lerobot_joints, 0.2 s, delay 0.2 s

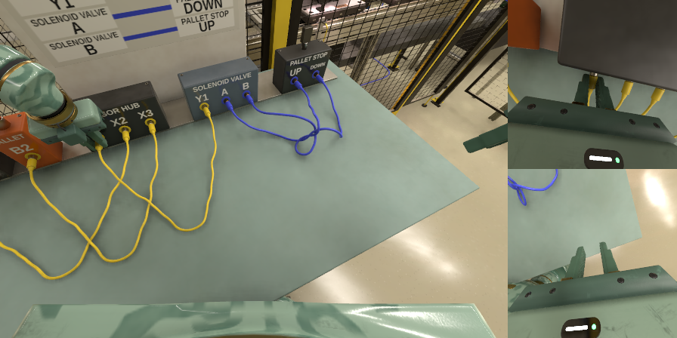R joints 125 92 -98 130 129 -108 58, 384 -385 184, 26 8 -96, 26 -97 -1, 28. L joints 117 68 -120 111 -126 82 -133, 489 382 58, 21 10 -97, 43 -90 0, 13. Torso joints 281. Base. Head 0 57. Camera 157 -1 453, 54 0 -84, 0 -100 0
{"right_j1.pos": 124.6, "right_j2.pos": 92.3, "right_j3.pos": -98.1, "right_j4.pos": 130.3, "right_j5.pos": 128.9, "right_j6.pos": -108.0, "right_j7.pos": 58.4, "right_grip.pos": 25, "left_j1.pos": 116.6, "left_j2.pos": 68.2, "left_j3.pos": -120.2, "left_j4.pos": 111.1, "left_j5.pos": -126.2, "left_j6.pos": 82.4, "left_j7.pos": -133.1, "left_grip.pos": 12, "t1.pos": 281.4, "forward.pos": 0.0, "left.pos": 0.0, "turn_left.pos": 0.0, "pan.pos": -0.1, "tilt.pos": 57.1}

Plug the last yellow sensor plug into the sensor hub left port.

{"right_j1.pos": 124.6, "right_j2.pos": 92.0, "right_j3.pos": -98.2, "right_j4.pos": 130.1, "right_j5.pos": 128.8, "right_j6.pos": -107.9, "right_j7.pos": 58.5, "right_grip.pos": 25, "left_j1.pos": 116.3, "left_j2.pos": 67.7, "left_j3.pos": -120.1, "left_j4.pos": 110.0, "left_j5.pos": -126.7, "left_j6.pos": 81.8, "left_j7.pos": -133.2, "left_grip.pos": 0, "t1.pos": 281.3, "forward.pos": 0.2, "left.pos": 0.1, "turn_left.pos": 0.0, "pan.pos": -0.1, "tilt.pos": 57.0}
